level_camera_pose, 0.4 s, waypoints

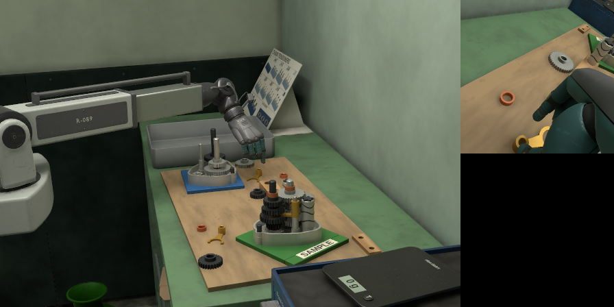R 60 622 1868, 19 97 15, 50 3 -86, 15, tips 15 24 122, 15 71 123, 6 36 87, -8 31 78, -18 32 70. Base. Camera 695, -1 31 95, 100 4 0
R515656717519597515550503414015t500500500i500500500m500500500r500500500l500500500 B500500500

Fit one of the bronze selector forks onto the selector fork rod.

R515666717519597515550503414015i499500501r500500499
